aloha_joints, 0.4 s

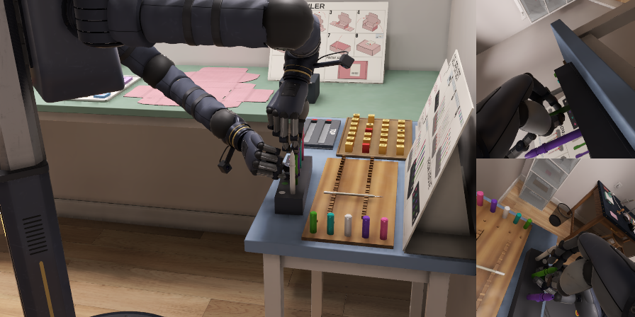R joints 89 46 -109 100 96 -107 -163, 422 -298 132, 0 0 -100, -79 -61 0, 16, tips 15 31 124, 24 63 125, 6 62 126, -10 40 66, -21 39 59. L joints 45 0 -93 77 -15 -2 -19, 417 -296 66, 70 -66 -26, 68 73 0, 0, tips 15 -36 123, 16 -55 125, 6 -45 63, -10 -43 56, -22 -42 51. Torso joints 740. Base. Camera -205 -1308 615, 40 83 -39, 89 -45 -5
[0.782, -0.005, -1.620, 1.340, -0.268, -0.032, -0.338, 0.00, 0.015, -0.036, 0.123, 0.016, -0.055, 0.125, 0.006, -0.045, 0.063, -0.010, -0.043, 0.056, -0.022, -0.042, 0.051, 1.555, 0.806, -1.900, 1.753, 1.682, -1.859, -2.844, 0.17, 0.015, 0.031, 0.124, 0.024, 0.063, 0.125, 0.006, 0.062, 0.126, -0.010, 0.040, 0.066, -0.021, 0.039, 0.059, 0.740, 0.000, 0.000, 0.000]

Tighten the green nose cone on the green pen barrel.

[0.782, -0.005, -1.620, 1.340, -0.268, -0.032, -0.338, 0.00, 0.019, -0.056, 0.116, 0.020, -0.036, 0.117, 0.006, -0.045, 0.063, -0.010, -0.042, 0.056, -0.022, -0.042, 0.051, 1.554, 0.804, -1.898, 1.752, 1.683, -1.859, -2.842, 0.02, 0.015, 0.038, 0.124, 0.024, 0.056, 0.125, 0.006, 0.052, 0.125, -0.010, 0.040, 0.066, -0.021, 0.039, 0.059, 0.740, 0.000, 0.000, 0.000]
